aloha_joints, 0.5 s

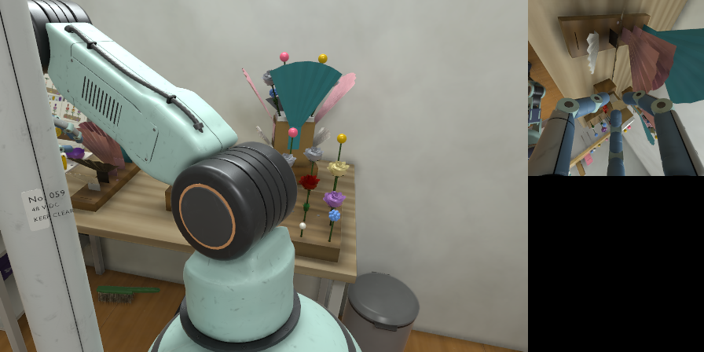R joints -25 55 56 -48 85 116, 606 95 162, 9 -74 -67, 20 -64 74, 24, tips 0 -20 146, 17 10 146, -17 10 147. Torso joints 273. Base. Camera -376 212 570, 71 -51 -47, -55 -83 7
[-0.435, 0.956, 0.975, -0.845, 1.480, 2.030, 0.17, 0.000, -0.020, 0.146, 0.017, 0.010, 0.146, -0.017, 0.010, 0.147, 0.273, 0.000, 0.000, 0.000]

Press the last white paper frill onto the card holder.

[-0.456, 0.987, 1.092, -0.921, 1.265, 1.873, 0.17, 0.000, -0.020, 0.147, 0.018, 0.010, 0.146, -0.017, 0.010, 0.146, 0.273, 0.000, 0.000, 0.000]
